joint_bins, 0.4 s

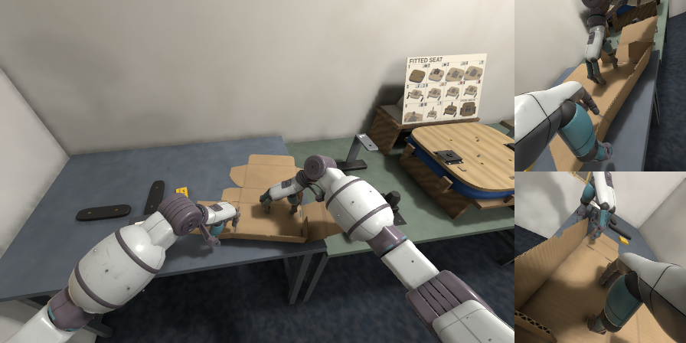R joints 49 23 -41 81 70 -76 -58, 678 -36 23, 1 0 -100, 2 100 0, 75, tips 21 11 153, 30 106 154, 6 106 154. L joints 22 38 -28 120 33 -68 11, 545 150 54, -1 -1 -100, -87 50 0, 46, tips 21 -13 152, 21 -103 153, 9 -54 93. Torso joints 538. Base. Head 5 44. Camera 146 7 740, 72 6 -69, 9 -100 0

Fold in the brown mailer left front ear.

128 128 128 128 128 128 128 173 128 128 128 128 128 128 128 128 128 143 126 122 102 145 141 104 97 127 128 128 128 128 128 128 128 128 128 128 128 128 128 128
